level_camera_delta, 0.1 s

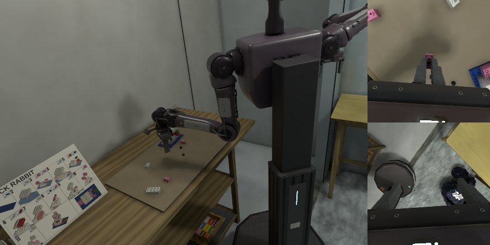R 766 565 1458, 0 100 0, 99 0 15, 110. L -212 760 1185, -1 100 -1, -42 0 91, 9. Base. Camera 864, -7 46 89, 99 15 0

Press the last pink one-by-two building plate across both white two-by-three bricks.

R500500500 L502492554501524500492 B500500500
